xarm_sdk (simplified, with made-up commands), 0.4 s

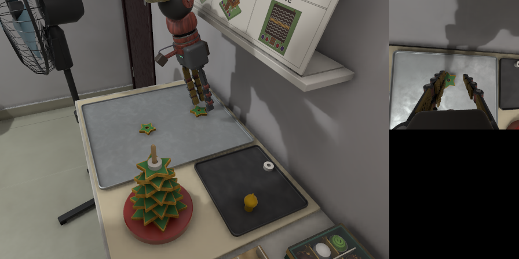R 818 155 66, 25 -14 -96, 8 -98 17, 50. Camera 518 -402 497, 34 68 -65, 91 -41 4
arm.set_servo_cartesian([817.5, 154.9, 66.1, 170.1, -13.7, 7.0])
arm.set_gripper_position(320)

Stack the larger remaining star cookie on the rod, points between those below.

arm.set_servo_cartesian([803.7, 164.1, 65.0, 179.7, -10.3, -0.4])
arm.set_gripper_position(373)
